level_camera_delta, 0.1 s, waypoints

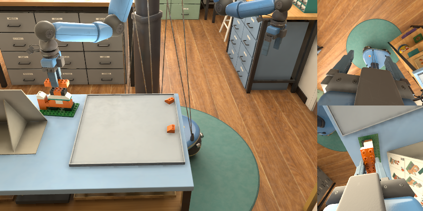R -413 687 1064, 0 100 0, -7 0 -100, 30. L 560 651 1330, 0 100 0, -74 0 -67, 94. Base. Camera 1698, 1 60 80, 100 -2 0

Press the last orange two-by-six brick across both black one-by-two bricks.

R499505499500500501491 L501501500 B500500500
